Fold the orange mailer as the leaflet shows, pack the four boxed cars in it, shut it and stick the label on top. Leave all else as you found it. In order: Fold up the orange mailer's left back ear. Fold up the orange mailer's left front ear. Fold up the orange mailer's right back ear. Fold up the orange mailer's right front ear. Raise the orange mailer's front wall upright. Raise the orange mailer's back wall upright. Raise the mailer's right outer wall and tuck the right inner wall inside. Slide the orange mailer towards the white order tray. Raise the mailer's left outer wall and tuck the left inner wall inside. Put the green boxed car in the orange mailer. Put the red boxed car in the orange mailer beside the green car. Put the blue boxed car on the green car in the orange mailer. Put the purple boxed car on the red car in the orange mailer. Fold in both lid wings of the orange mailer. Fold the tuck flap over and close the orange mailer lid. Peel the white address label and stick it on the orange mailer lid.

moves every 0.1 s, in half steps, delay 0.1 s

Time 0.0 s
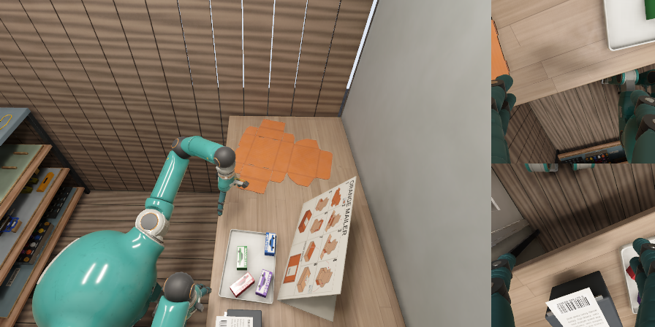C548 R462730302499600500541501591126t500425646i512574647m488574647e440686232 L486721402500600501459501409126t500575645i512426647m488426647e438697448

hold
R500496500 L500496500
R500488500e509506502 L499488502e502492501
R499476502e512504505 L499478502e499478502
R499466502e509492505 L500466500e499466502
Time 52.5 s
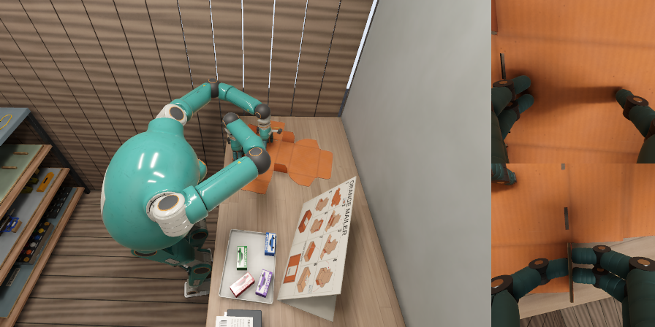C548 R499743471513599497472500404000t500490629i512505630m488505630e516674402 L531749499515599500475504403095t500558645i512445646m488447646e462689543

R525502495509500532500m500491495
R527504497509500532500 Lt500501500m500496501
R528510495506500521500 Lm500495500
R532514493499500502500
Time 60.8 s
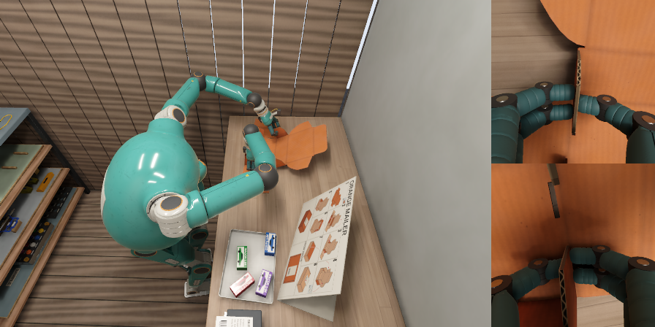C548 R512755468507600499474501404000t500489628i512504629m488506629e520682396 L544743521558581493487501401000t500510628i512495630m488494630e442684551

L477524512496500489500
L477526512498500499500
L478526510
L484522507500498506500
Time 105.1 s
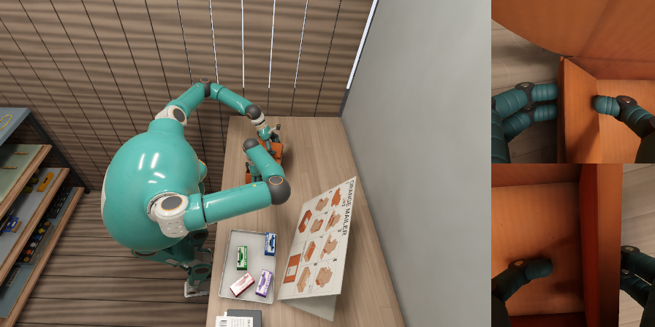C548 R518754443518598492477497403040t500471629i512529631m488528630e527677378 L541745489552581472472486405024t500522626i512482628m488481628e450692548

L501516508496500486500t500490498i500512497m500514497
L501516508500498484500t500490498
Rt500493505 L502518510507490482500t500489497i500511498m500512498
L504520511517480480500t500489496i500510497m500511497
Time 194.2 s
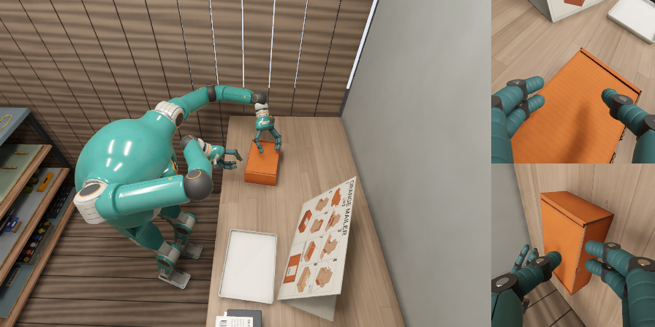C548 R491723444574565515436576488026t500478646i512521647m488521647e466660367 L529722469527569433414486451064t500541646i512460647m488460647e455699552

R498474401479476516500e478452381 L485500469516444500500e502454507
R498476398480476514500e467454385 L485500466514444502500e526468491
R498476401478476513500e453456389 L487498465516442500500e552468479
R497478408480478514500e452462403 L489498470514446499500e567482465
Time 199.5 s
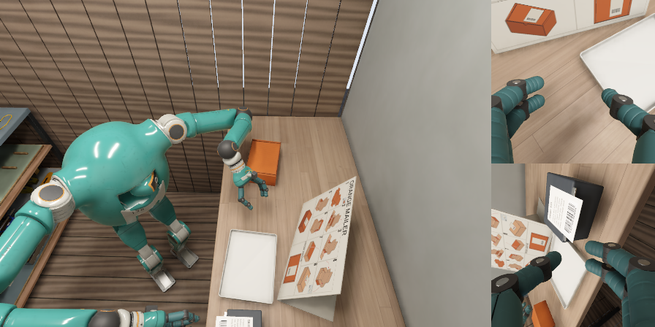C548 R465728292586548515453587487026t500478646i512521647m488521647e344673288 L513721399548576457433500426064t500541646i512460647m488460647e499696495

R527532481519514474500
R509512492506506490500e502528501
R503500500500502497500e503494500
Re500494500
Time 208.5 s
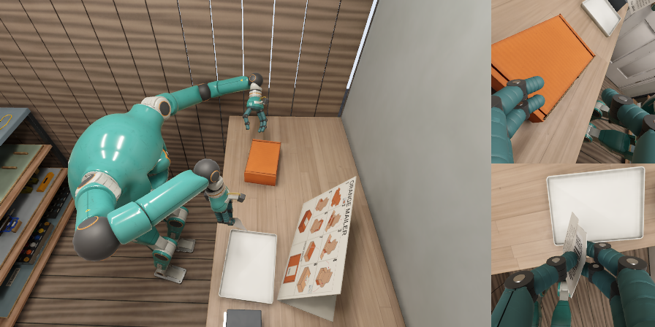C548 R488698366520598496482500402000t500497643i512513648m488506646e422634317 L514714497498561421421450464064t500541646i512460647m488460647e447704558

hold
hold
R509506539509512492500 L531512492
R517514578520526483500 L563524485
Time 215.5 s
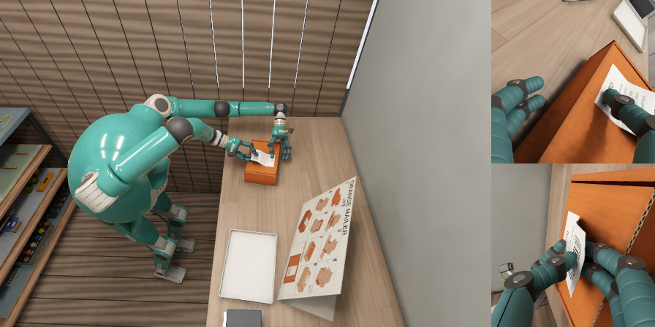C548 R513729465589542485455588481000t500496643i512512648m488506646e446651423 L543739474496561421421450466066t500543646i512460647m488460647e471710528

Rt500502499i500499499m500497499
Rt500499500i500501500m500501500 L500508500
R500496500t500498500i500502500m500502500 Lt500496500
R500492500t500497500i500504500m500504500
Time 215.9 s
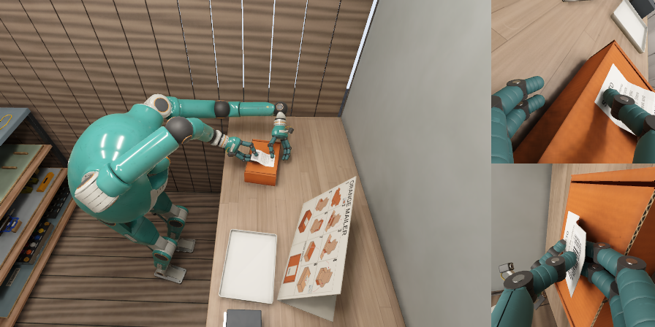C548 R513729465589542485455588481000t500495644i512513648m488507647e446651423 L543739474496560420421450466066t500543645i512460647m488460647e471710528

R500488500t500496500i500505500m500505500
R500488500t500489501i500508499m500512500 Lt500495500
R500492500t500490501i500506498m500512499
R498496499t500492501i500504497m500510498 Lt500494500
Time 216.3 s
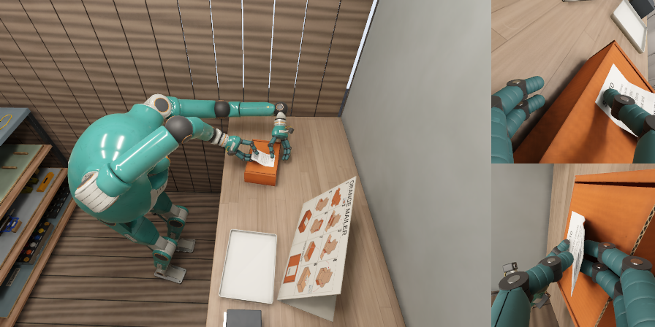C548 R513727466589542485456588481016t500486644i512522648m488516647e446650423 L543739474496560420421449466066t500543646i512460647m488460647e471711528

Rt500496501i500500498m500507499
Ri500498498 Lt500493500
R494500500t500498501i500496499
R479500503i500496499m500504501 Lt500492500
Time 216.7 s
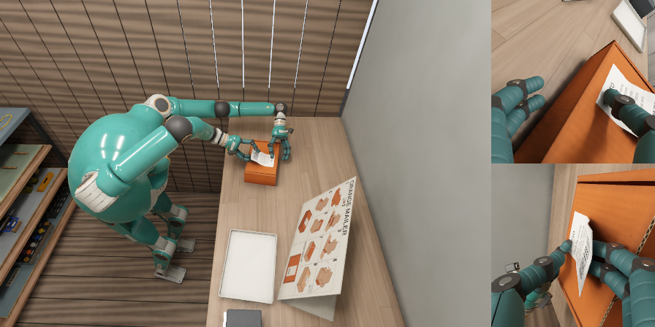C548 R514727465590542485456588481023t500482645i512524646m488520645e446650423 L543739474496560420421450466067t500543646i512460647m488460647e471711528

R462500507499500502500t500499500i500495499m500503501 Lt500492499
R454500511i500495499e497496500 Lt500491499
R456500512500500503500i500495499e507506495 Lt500491499
R461496509499502504500m500501501e503500497 Lt500491500
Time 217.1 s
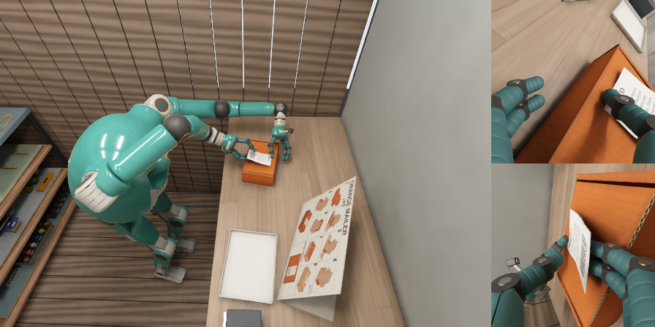C548 R505727467589543485455587481022t500481645i512519646m488522646e446649423 L543739474496560420421449466065t500542645i512460647m488460647e472711528

R467486508499502507500m500497501
R488468505501504517500m500496500
R510454501500506524500 Lt500492499
R515466497501504517500i500501501
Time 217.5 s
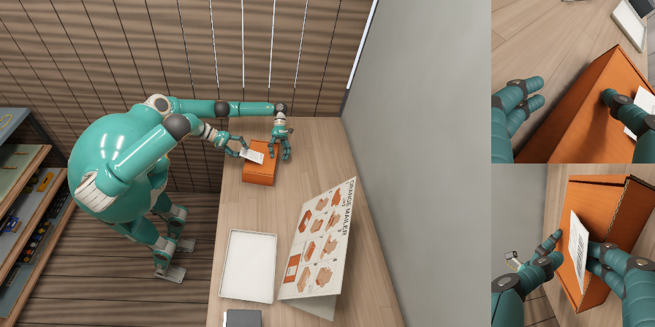C548 R501722468585550483447583482020t500481645i512517646m488520647e447644419 L542739474496560420421450466064t500541646i512460647m488460647e471710528

hold
R502500501
Ri500501500
Ri500501500
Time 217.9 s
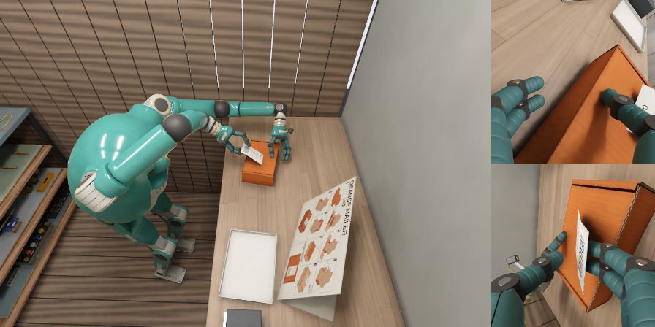C548 R502719468582555482442580484020t500481645i512518646m488519646e447643418 L543739474496560420421450466065t500541645i512460647m488460647e471710528

L502506504
R501502498504500495500 L498496506
R500500497509500492500 L495484506
R500498497512502489500i500501500 L492476506
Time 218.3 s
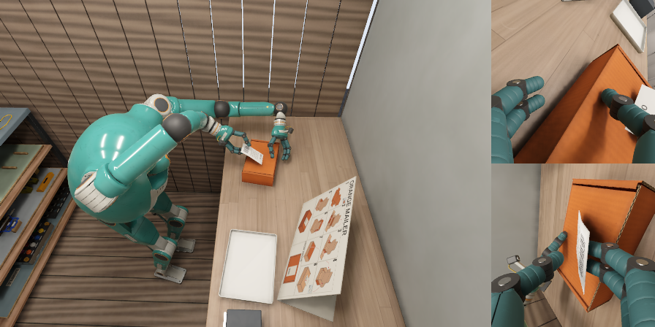C548 R502719468583553483444582485021t500481645i512519646m488519646e447643417 L542738474496561421421450466061t500537645i512460647m488460647e471710530

R500498497512502489500 L490470505501502498500t500501501
R500500497510502488500 L490470505t500506501
R500500497510502488500 L492472503
R500500497512500489500 L494486500t500505500
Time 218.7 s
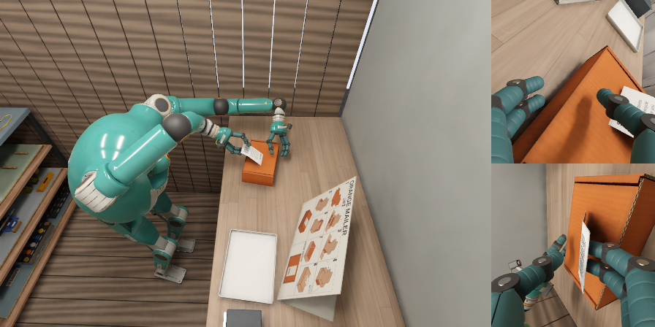C548 R502718467587547487452587493021t500481645i512520646m488519646e447643418 L540732475496562421420451466061t500538646i512460647m488460647e470708533

R500500497511500491500
R501500498505500494500 L500500500t500501500
hold
Ri500499500
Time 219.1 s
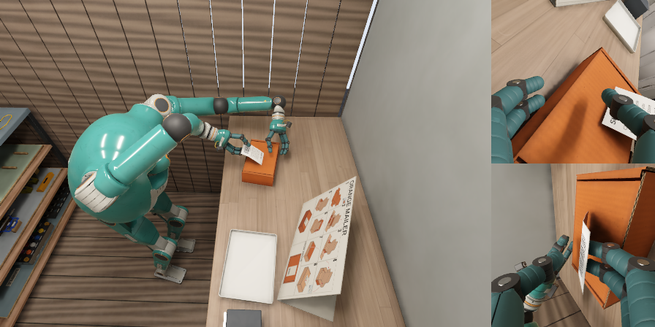C548 R502718467590542489457590498021t500481645i512520646m488519646e447643417 L540731475496561421420451466064t500541646i512460647m488460647e470708533

hold
hold
hold
Ri500500501
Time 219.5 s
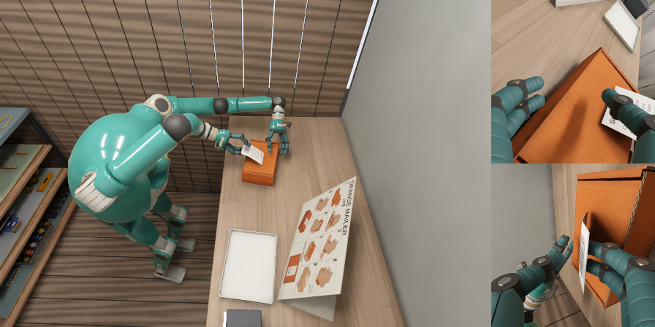C548 R502718467590543489457590498021t500481645i512519646m488519646e447643417 L540731475496561421420451466064t500541646i512460647m488460647e470708533

L501500498
hold
hold
hold
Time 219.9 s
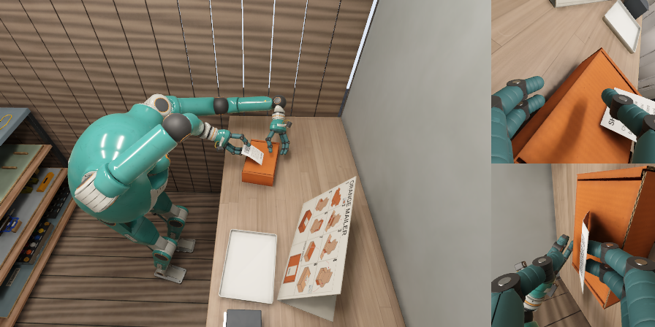C548 R502718467590543489457590498021t500481645i512520647m488519646e447643417 L540731475496561421420451466064t500541646i512460647m488460647e470708533

R506510500i500500499
R514518496500502500500
R518522494i500500499
R520520496
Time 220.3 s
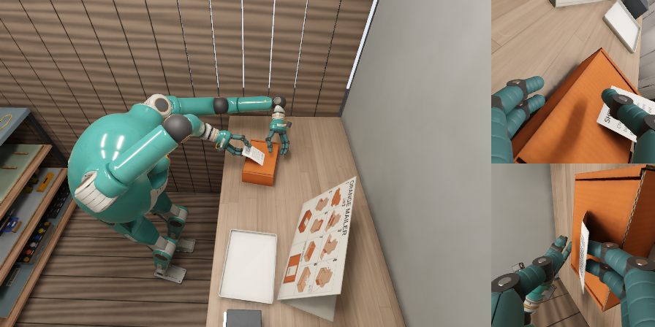C548 R505721466590543488457590499021t500481645i512519646m488519646e448646418 L540731475496561421420451466064t500541646i512460647m488460647e470708533

R520516496e502510504
R521512494e502506501
R522512495e507510495
R522512495
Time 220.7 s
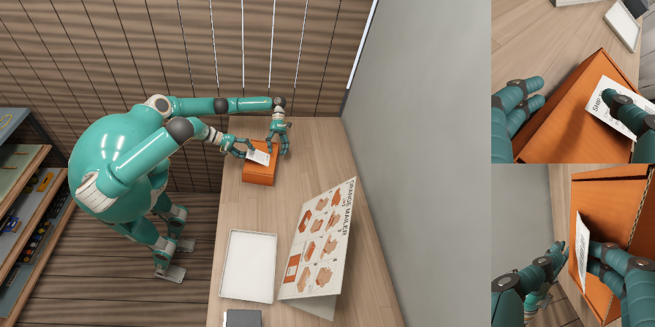C548 R509724465590543489457590499021t500481645i512519646m488519646e449648418 L540731475496561421420450466064t500541646i512460647m488460647e470708533

R514508496
hold
hold
hold
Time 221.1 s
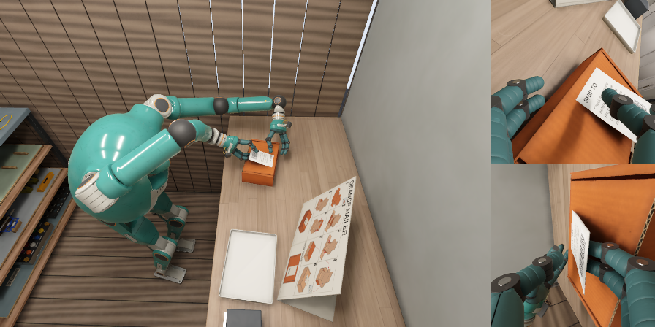C548 R511725465590543489457590499021t500481645i512519646m488519646e450649417 L540731475496561421420451466064t500541646i512460647m488460647e470708533

hold
Ri500500501 L495516490
L490528481
L492528485
L498520493
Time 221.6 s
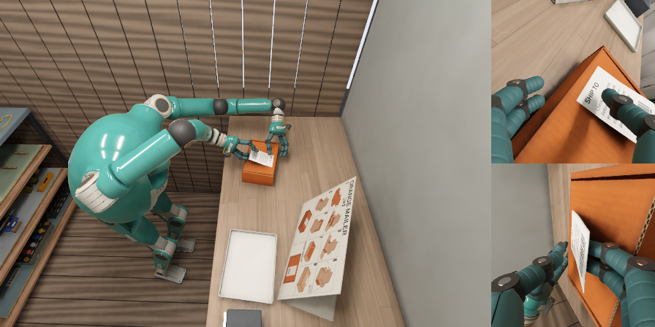C548 R511725465590543489457590499021t500481645i512520647m488519646e450649417 L539735473496561421420451466064t500541646i512460647m488460647e469711533

L500518497
L500518500
Ri500500499 L500516500
L500516500
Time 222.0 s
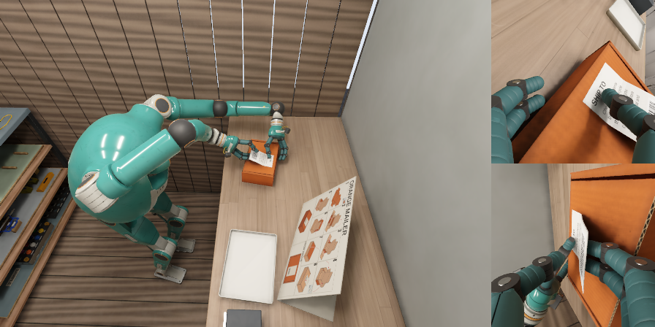C548 R511725465590543489457590499021t500481645i512519647m488519646e450649417 L539738472496561421420451466064t500541646i512460647m488460647e468712532

hold
L499510502
hold
Lt500498500
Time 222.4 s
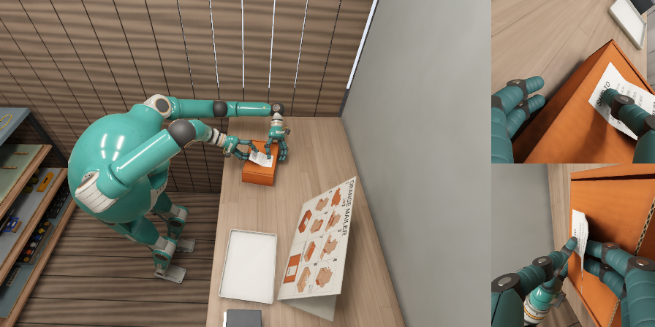C548 R511725465590543489457590499021t500481645i512520647m488519646e450649417 L539739472496561421420451466066t500543646i512460647m488460647e469712532

R499500502 Lt500497500
R489500504
R478502505
R472502505 Lt500497500i500501500m500501500
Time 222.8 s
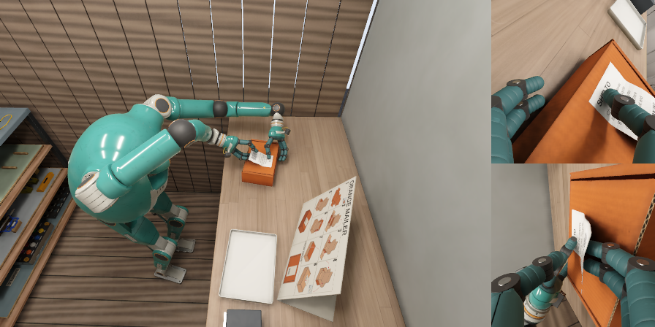C548 R510726465590542489457590499022t500481645i512521647m488519646e450649418 L539739472495561421420450466068t500544645i512460647m488460647e469713532

R469498505i500498499 L500506500500498500500t500493500i500504500m500504500
R466486505500500503500i500497499 Lt500491500m500505500
R468472507500500506500
R485456503503500515500i500497498 L502506501i500502499
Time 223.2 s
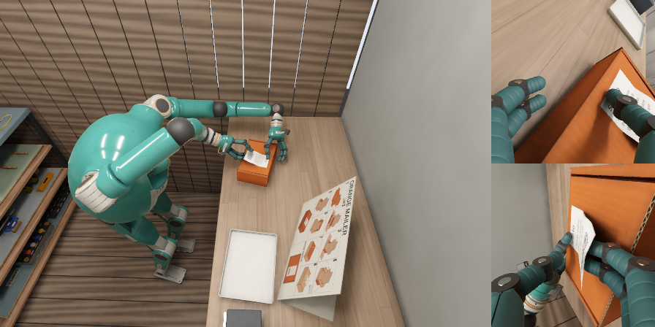C548 R503724466589544489456590499021t500481645i512520647m488519646e448646418 L538739472495561421420450466065t500545646i512463647m488463647e468713532

R504450498505500525500i500498499 Lt500496500i500497500m500496500
R510466498503500518500
Lt500496500
Lt500495500
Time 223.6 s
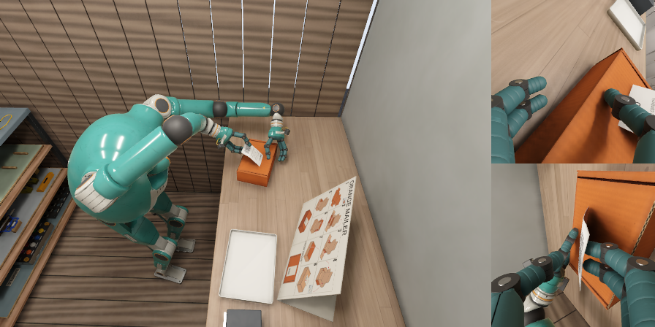C548 R503716466583555490445584501020t500481645i512518646m488519646e449640412 L538740472495561421420450466067t500545646i512461647m488461647e468713532

Ri500501500 Lt500494500
Ri500501501 Lt500493500
Lt500492500
Ri500501501 L500500500501502498500
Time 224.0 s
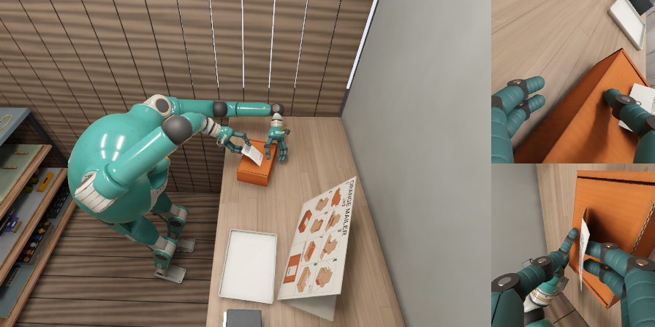C548 R503716466583555490445584501021t500481645i512519646m488519646e449640412 L538739472495561421420450466067t500544646i512461647m488460647e468713532

L500488497501508498500t500491499
R504508501 L500478497501510498500
R506518502e501510508 L498472496500510500500
R507526504e501514511 L492476501500508500500t500503500
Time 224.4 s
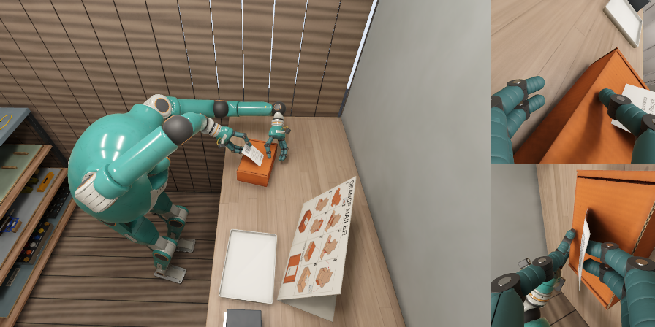C548 R504718467583555490445584501021t500481645i512519647m488519646e449642412 L538735472490561421418450471059t500536645i512461647m488460647e471710530

R510528503 L485480505t500505501
R509530505 L486488507e491506511
R507528504 L492496503
R506520502 Lt500501500
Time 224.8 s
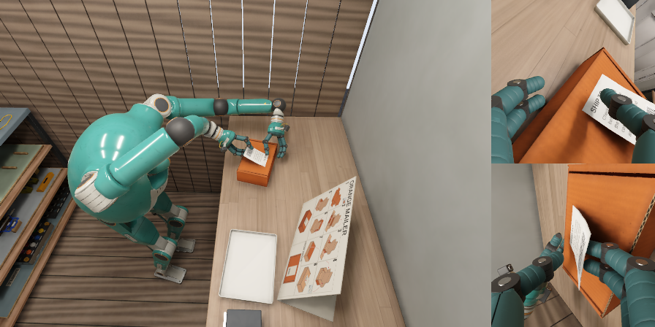C548 R505724467583555490445584501021t500481645i512519647m488519646e450646415 L536733472489561422418450472063t500540646i512461647m488460647e470710532

R504510501
Ri500501500
hold
hold
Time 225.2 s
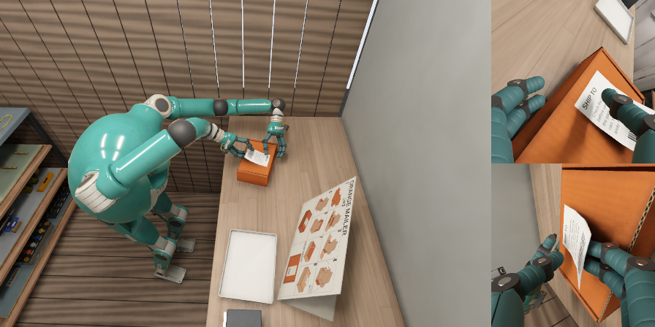C548 R506726468583554490445584501021t500481645i512520647m488519646e451647415 L535732472489561422418450472064t500541646i512461647m488460647e469710532

hold
R503506497502500507500i500500499 L495506496
R505512494505500512500 L490514494
R507514492505500515500 L485518493
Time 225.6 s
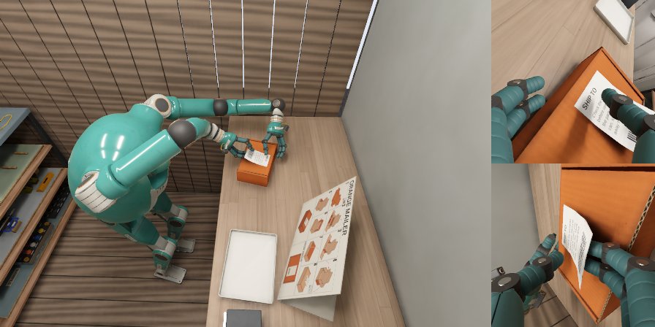C548 R506727467581557491442582502021t500481645i512520646m488519646e452648413 L535733472489561422418450472064t500541646i512461647m488460647e469711532

R505514494504500514500 L487516494
R504508495502500510500 L493510496
Ri500499500
R500500500500500500500i500499501
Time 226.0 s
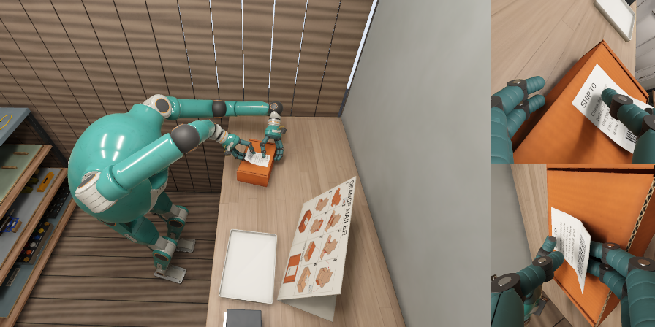C548 R507729466576565492435576504021t500481645i512520646m488519646e454648410 L532736471489561422418450472064t500541646i512461647m488460647e467713533

hold
L498502499
Ri500499500 L501508496
L501514493
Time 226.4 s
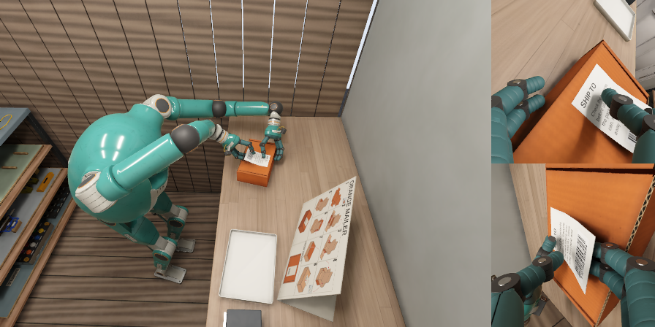C548 R507729466576564492436577504021t500481645i512519647m488519646e454648410 L532736471489561422418450473064t500541646i512461647m488460647e467713533

L501518493
L501520493
Lm500501500
hold
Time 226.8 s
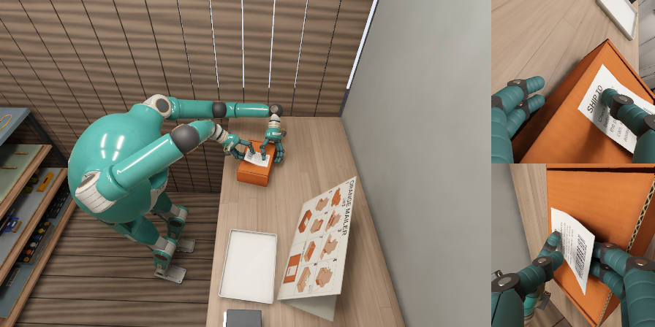C548 R507729466576564492436577504020t500481645i512519647m488519646e454648410 L533739469489561422417451473065t500542646i512461647m488460647e468714532

L498508499
hold
hold
L498510499t500498500
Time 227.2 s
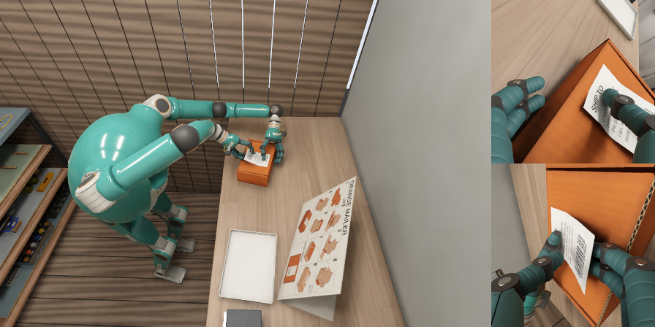C548 R507729466576564492436577504020t500481645i512519647m488519646e454649410 L533739469489561422418450473065t500542645i512461647m488460647e468714532

hold
R497500500
R494502500 L498510499t500497500
R493502502
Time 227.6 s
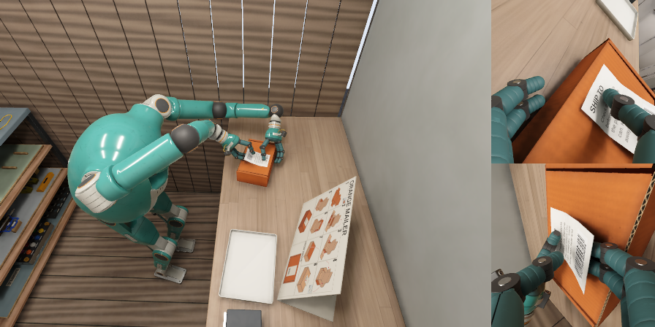C548 R506729466576564492436577504020t500481645i512518647m488518646e454648410 L533739469489561422418450473065t500542645i512461647m488460647e468714532

R493502502
hold
hold
R499500502m500502501 Lt500496500
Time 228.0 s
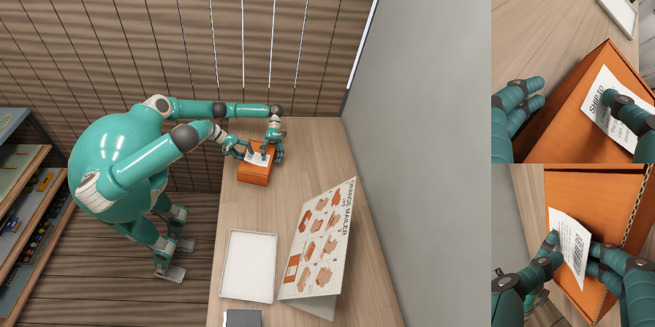C548 R505729467576564492436577504019t500481645i512518647m488517646e454648410 L533739469489561422418450473065t500542645i512461647m488460647e468714532

hold
R500500500500500503500m500503501
R503500500502500513500 L500512497
R506500500506500524500m500503501 L500514497t500496500
R507500498509500529500
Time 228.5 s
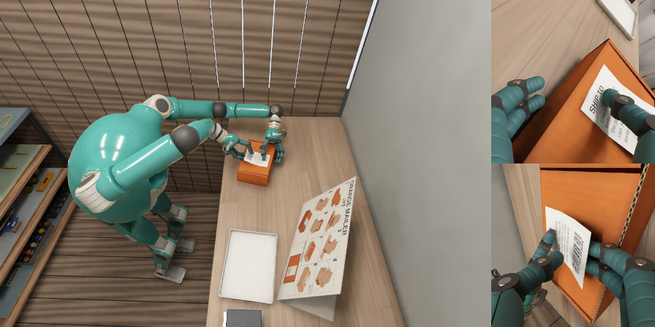C548 R505730467568573494427568506020t500481645i512518647m488519647e455649407 L533739469489561422418450473065t500542645i512461647m488460647e468714531

R507500498509500532500m500499500
R507500498508500531500 Lt500495501
R506500500508498531500
R504502498508498531500 Lt500494500
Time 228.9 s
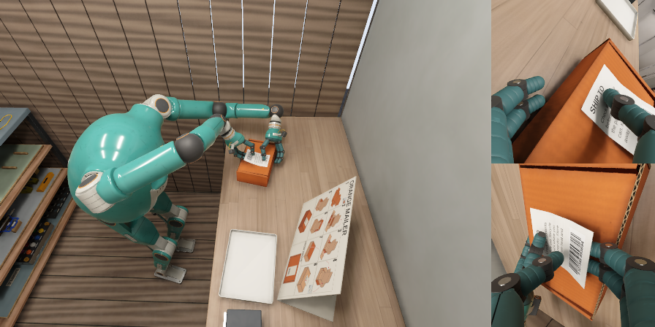C548 R506730467548588500413548510020t500481645i512518647m488518647e459651400 L533739469489561422418450473065t500542646i512461647m488460647e468714531

R505502497508500531500
R505502497509500529500
R507504498508500528500 Lt500494500
R504504498504500517500
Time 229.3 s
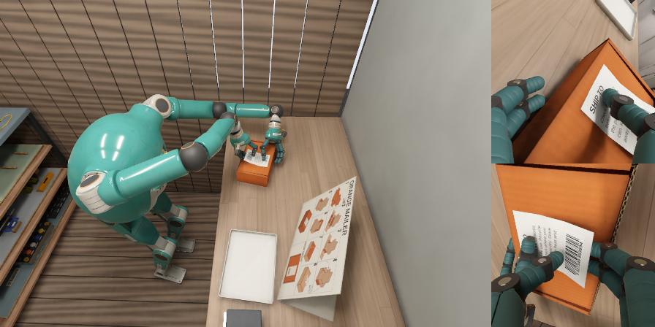C548 R506731466530595505405529512020t500481645i512518647m488518647e462657396 L533739469488561422418450473065t500542646i512461647m488460647e468714531

hold
hold
R502500501500500500500 Lt500493500
hold
